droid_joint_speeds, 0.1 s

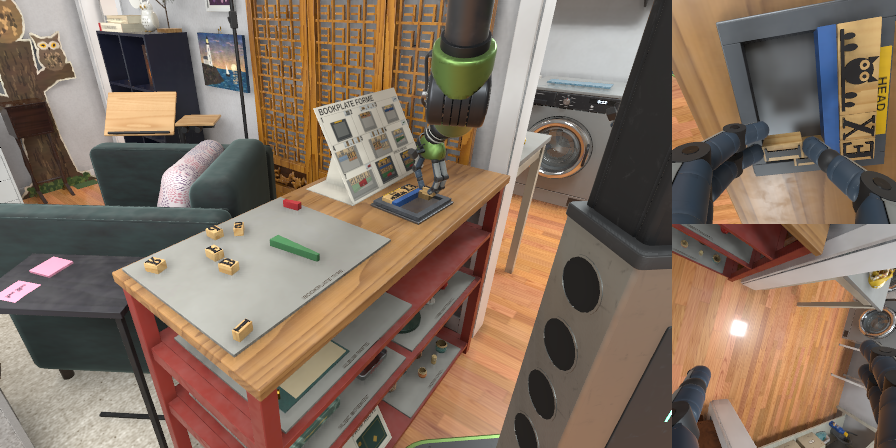R joints 18 -17 125 0 -110 0, 412 -330 221, 59 -19 -78, 75 -24 62, 126, tips 0 -75 146, 12 74 147, -12 74 147. L joints -20 17 62 -33 -56 -118, 584 83 63, -2 -2 -100, 89 46 -3, 31, tips 0 25 146, 12 -21 146, -12 -25 147. Torso joints 836. Base. Camera -462 428 527, 87 -7 -48, -8 -100 0

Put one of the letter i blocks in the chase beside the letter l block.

[0.00, 0.00, 0.00, 0.00, 0.00, 0.00, 0.00, 0.000, 0.000, 0.000, 0.000, 0.000, 0.000, 0.000, 0.000, 0.000, 0.00, 0.10, -0.32, -0.08, 0.18, 0.15, 0.78, 0.000, 0.000, 0.000, 0.000, 0.000, 0.000, 0.000, 0.000, 0.000, 0.000, 0.000, 0.000, 0.00]
